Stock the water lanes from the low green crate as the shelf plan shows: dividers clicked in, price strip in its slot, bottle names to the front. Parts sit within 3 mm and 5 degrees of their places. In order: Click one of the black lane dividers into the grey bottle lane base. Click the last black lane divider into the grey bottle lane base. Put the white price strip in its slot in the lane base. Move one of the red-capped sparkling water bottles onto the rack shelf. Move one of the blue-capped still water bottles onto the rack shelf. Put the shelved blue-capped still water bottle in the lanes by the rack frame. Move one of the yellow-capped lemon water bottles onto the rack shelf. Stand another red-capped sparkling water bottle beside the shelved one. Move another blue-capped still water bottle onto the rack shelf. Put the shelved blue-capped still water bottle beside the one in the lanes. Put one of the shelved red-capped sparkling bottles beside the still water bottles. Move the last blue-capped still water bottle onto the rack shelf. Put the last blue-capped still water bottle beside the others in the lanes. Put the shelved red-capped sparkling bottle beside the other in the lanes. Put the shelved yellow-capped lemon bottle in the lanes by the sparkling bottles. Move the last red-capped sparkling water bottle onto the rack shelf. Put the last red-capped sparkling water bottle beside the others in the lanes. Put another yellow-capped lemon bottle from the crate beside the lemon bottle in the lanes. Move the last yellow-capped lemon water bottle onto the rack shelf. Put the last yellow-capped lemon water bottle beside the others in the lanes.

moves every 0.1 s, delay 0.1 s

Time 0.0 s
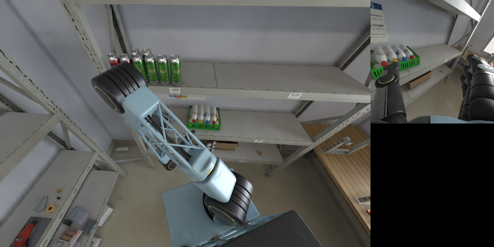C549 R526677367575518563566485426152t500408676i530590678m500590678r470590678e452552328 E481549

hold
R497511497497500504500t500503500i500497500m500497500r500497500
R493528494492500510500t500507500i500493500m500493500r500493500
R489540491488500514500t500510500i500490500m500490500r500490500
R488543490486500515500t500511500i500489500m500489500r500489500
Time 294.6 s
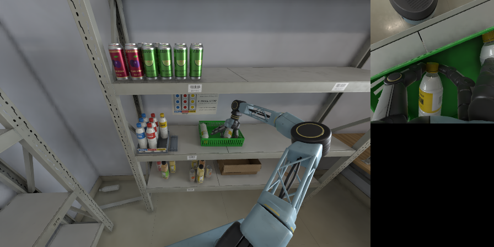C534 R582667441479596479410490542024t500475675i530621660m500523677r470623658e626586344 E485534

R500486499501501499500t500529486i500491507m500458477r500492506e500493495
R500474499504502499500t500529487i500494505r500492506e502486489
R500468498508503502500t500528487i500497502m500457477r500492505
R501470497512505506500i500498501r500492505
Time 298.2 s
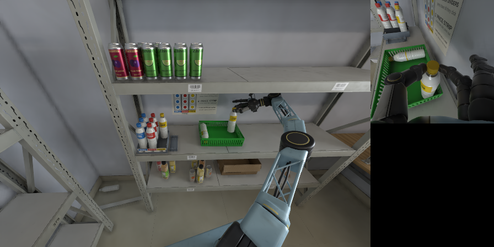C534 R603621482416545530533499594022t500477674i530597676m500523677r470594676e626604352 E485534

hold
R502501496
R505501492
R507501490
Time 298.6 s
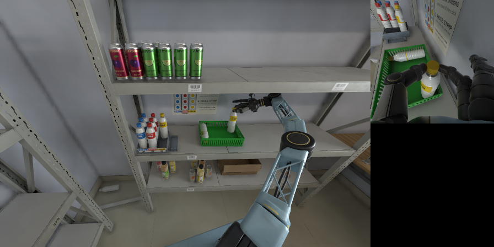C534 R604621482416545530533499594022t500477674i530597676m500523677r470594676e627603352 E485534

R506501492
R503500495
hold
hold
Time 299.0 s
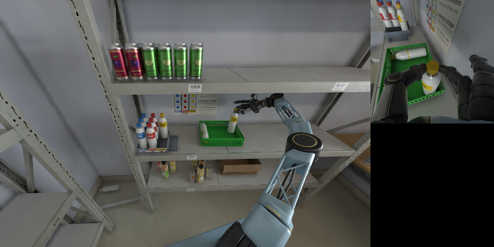C534 R606621478416545530533498594022t500477674i530597676m500522677r470594676e630603348 E485534

hold
R500498500500501500500
R500495499500502501500
R500492498500504501500
R500488498501505501500
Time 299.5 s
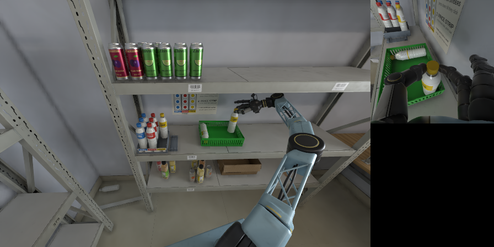C534 R606621478416545531534498594022t500477674i530597676m500523677r470594676e631602346 E485534

R500483498501508502500e515491477
R500480498502511503500
R501477497502513504500t500527488m500456475
R500474496503514504500
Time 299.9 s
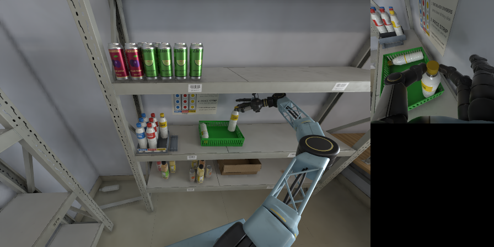C534 R606616478419542541544498590022t500477674i530596676m500523677r470594676e637599337 E485534

R499473497503514504500
R500474497503514504500
R500475497502513503500
R499478497502512503500
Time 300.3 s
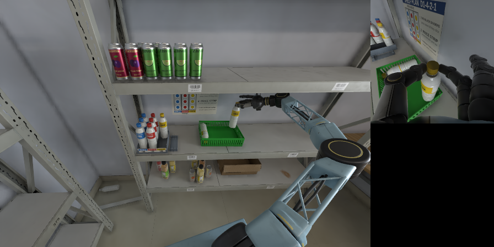C534 R605606478426536557560498580022t500477674i530596676m500522677r470594676e643591324 E485534

R496481496503509503500
R493487494503506503500
R489491492502503503500
R485493490502501503500e507503486
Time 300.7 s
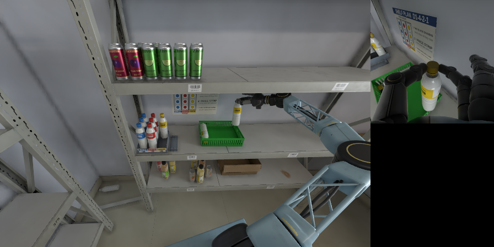C534 R604599477433531567570499571022t500477674i530596676m500522677r470594676e645586315 E485534

R477495486503499504500
R471499482504497504500
R464499478504495504500
R461499476504494505500
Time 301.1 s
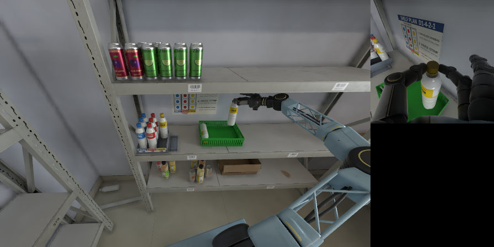C534 R595597471431525568570499571022t500477674i530596676m500523677r470594676e648588309 E485534

R457499474503493505500
R454500472503493504500
R451499471503493503500e507513493
R450499471502493502500e505511496
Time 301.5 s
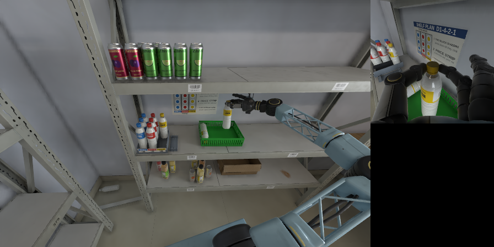C534 R578597461425517563564499577022t500477674i530596676m500523677r470594676e652593304 E485534

R451499472501493502500
R451498471501493502500
R452498470500494501500
R452499471500495500500
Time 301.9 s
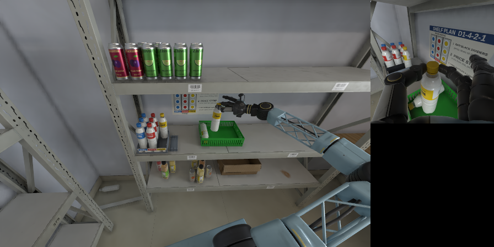C534 R557597449419514557557499582022t500477674i530596676m500522677r470594676e654596302 E485534

R451499471500495500500
R451501471500495500500
R453503472500495500500
R453504472500495500500
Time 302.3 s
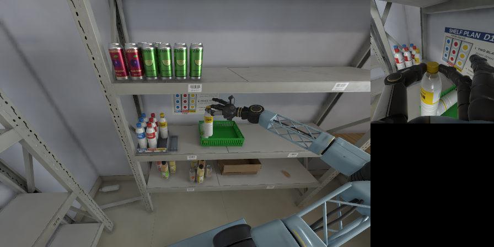C534 R537598437415514551552499586022t500477674i530596676m500522677r470594676e653593301 E485534

R453506472500496500500
R453507472500496500500
R454508472500497500500
R454508473500497500500
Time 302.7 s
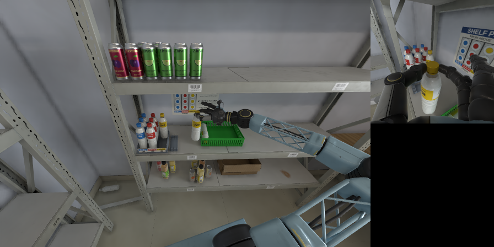C534 R518601426413514546547499588022t500477674i530596676m500523677r470594676e652592304 E485534

R453507472500497500500
R452506472500497500500
R452505473
R452504474500498500500
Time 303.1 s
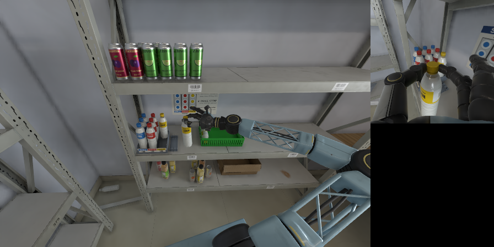C534 R498604415411514543543499590022t500477674i530596676m500522677r470594676e648590310 E485534

R455503476
R458502479500498500500
R461502482
R465503485
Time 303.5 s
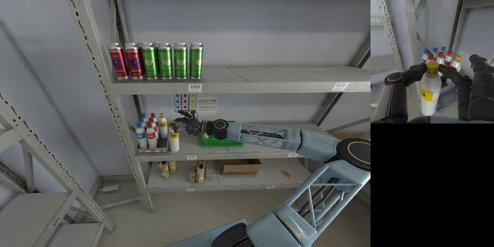C534 R481606406410514541542499591022t500477674i530596676m500522677r470594676e642585320 E485534

R472503488
R480501492
R486501495
R490501497
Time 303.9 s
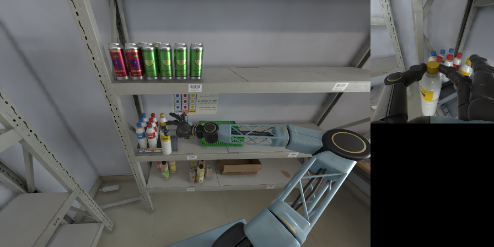C534 R467607400410513541541499591022t500477674i530596676m500522677r470594676e636583329 E485534

R495500498
hold
hold
hold
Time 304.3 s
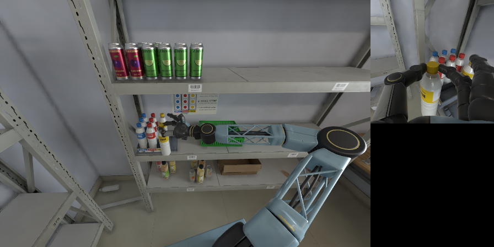C534 R465608399410513541541499591022t500477674i530596676m500523677r470594676e634582331 E485534

R497499500
R495500502499499499500
R494501504499499498500
R494500506499500498500
